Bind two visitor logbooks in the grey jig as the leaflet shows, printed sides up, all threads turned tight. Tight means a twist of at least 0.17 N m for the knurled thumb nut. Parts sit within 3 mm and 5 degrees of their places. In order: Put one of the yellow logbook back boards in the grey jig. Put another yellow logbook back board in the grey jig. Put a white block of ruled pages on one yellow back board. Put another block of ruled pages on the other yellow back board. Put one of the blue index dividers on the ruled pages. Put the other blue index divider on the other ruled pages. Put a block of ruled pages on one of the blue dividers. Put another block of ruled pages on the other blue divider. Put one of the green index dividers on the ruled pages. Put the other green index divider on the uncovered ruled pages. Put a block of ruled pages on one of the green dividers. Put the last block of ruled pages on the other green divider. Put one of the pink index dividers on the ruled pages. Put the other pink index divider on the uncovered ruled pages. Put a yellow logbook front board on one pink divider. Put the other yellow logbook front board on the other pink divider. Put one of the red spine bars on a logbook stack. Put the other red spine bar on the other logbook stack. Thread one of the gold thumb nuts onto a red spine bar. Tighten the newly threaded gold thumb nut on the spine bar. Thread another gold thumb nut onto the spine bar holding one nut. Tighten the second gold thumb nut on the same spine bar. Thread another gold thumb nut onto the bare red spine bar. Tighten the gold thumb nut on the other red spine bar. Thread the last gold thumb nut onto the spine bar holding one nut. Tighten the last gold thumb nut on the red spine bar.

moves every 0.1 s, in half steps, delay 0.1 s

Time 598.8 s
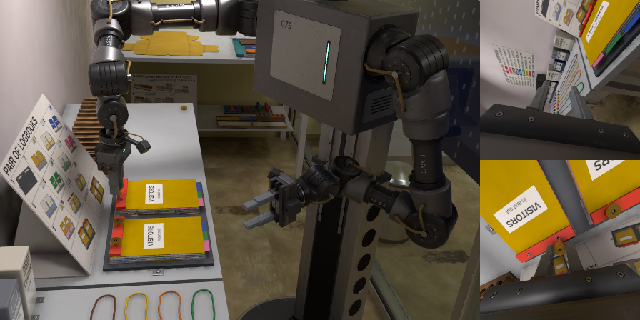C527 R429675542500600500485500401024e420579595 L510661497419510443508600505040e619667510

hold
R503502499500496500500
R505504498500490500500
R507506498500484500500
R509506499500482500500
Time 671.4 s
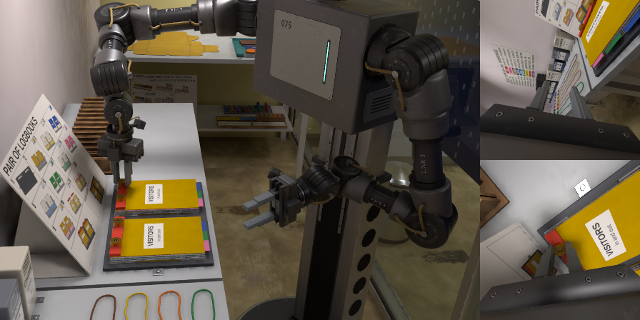C527 R429681561500600500590500457023e418588615 L510661497419510443508600505040e619666509

R500500500500610500500e500500500
R500500500499604502500e499492497
R500500500499566502500
R500500500500526500500
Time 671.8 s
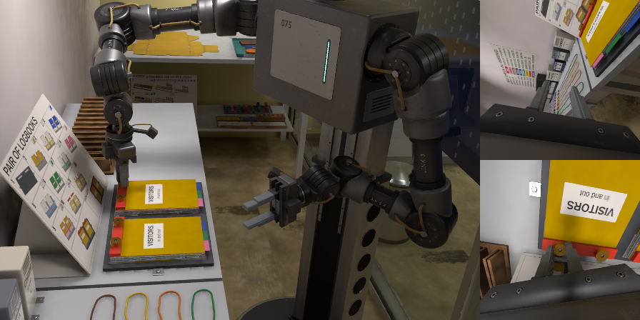C527 R429681561500600500543501410022e418587615 L510661497419510443508600505040e619666509

hold
hold
R500500500500500500511
hold
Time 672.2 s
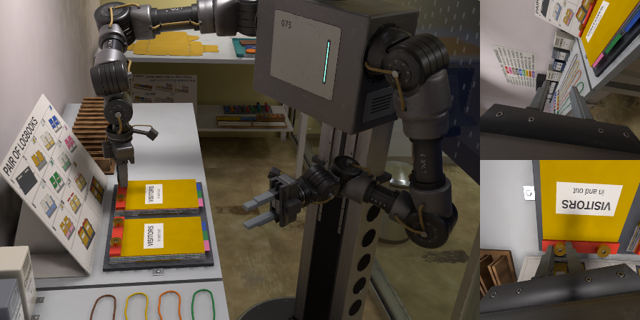C527 R429681561500600500540501408025e418587615 L510661497419510443508600505040e619666509

hold
hold
R500498500500492500500
R500498500500454500500
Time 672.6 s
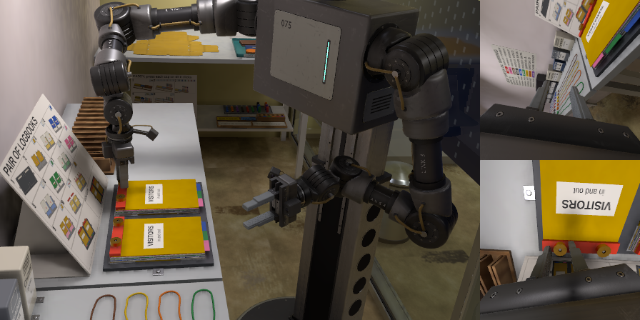C527 R429681561500600500542501409033e418587615 L510661497419510443508600505040e619666509

R500500500500412500500
R500500500500392500500e498484493
R502500501500388500500
R500498500500388500500
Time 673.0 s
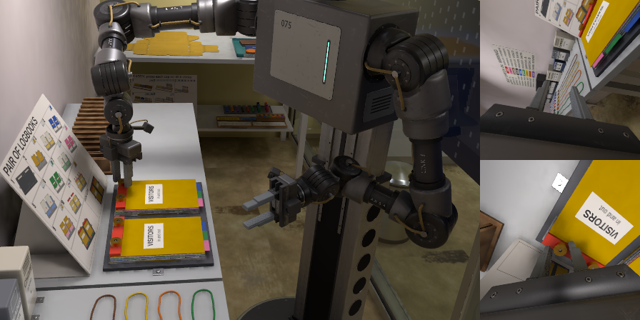C527 R429681561500600500592500460033e418585614 L510661497419510443508600505040e619667509

R500500500500388500500
R500500500500388500500e499482491
R500500500502388501500
R500500500502388501500
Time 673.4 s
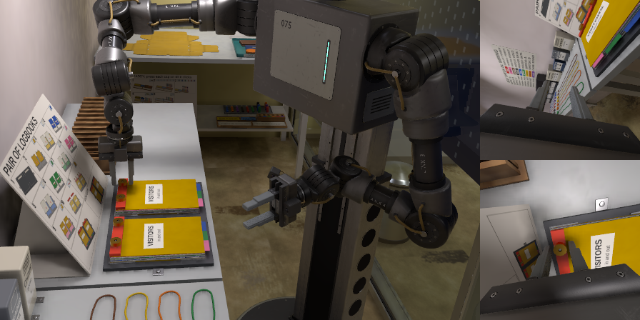C527 R429681561499600500591501540033e418582612 L510661497419510443508600505040e619666509

R500500500501388498500
R500498500501388498500e500484496
R500500500500388500500
R500500500500388500500
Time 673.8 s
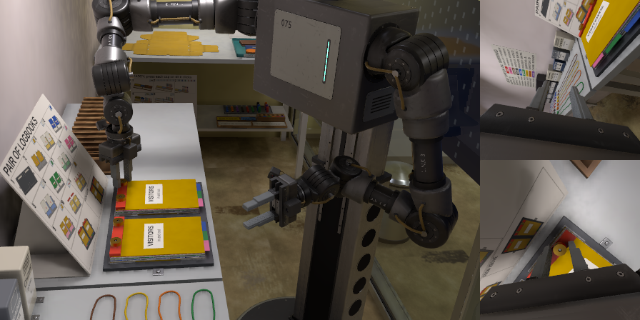C527 R429681561500600500522500598033e418579611 L510661497419510443508600505040e619666509

R500500500500388500500e500484489
R500498500500388500500
R502498501500386500500
R502500501500388500500
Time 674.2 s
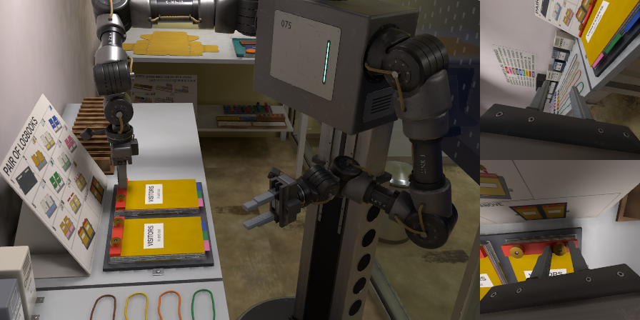C527 R429681561500600500452500588033e418576609 L510661497419510443508600505040e619667509

R500500500500388500500e499500497
R498500499500390500500
R500500500500388500500
R500500500500388500500e500504500
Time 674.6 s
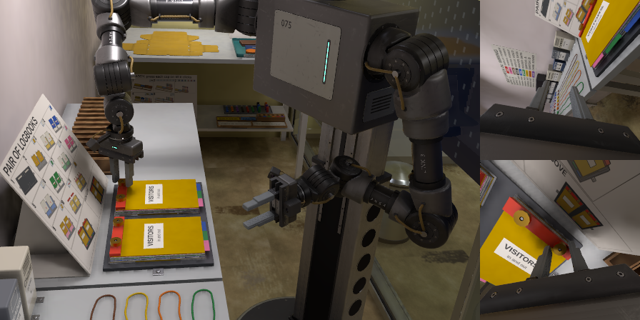C527 R429681561499600500401499514033e418575609 L510661497419510443508600505040e619666509

R500500500503388499500
R500500500503388499500
R501498498500388500500e499504504 Le500498500
R502500501500388500500
